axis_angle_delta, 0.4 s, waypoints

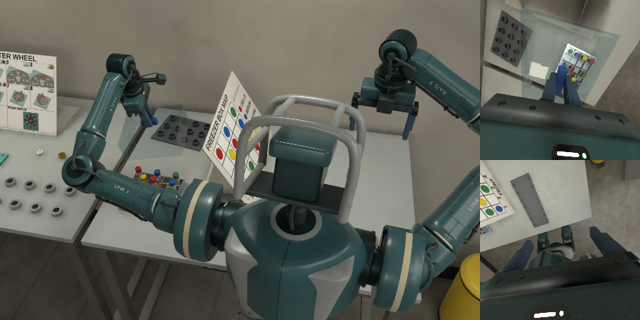R 328 -128 447, 0 0 -100, 0 -100 0, 110. L 389 517 289, 18 -13 -97, -96 -25 -14, 16. Base. Camera -556 -85 1122, 70 24 -68, 30 -95 -2

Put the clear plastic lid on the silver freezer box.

right position: 0.0 0.0 0.0
left position: -5.2 0.5 -11.6; rotation: 0.51 0.58 -0.64 16.0; gripper: 0.7
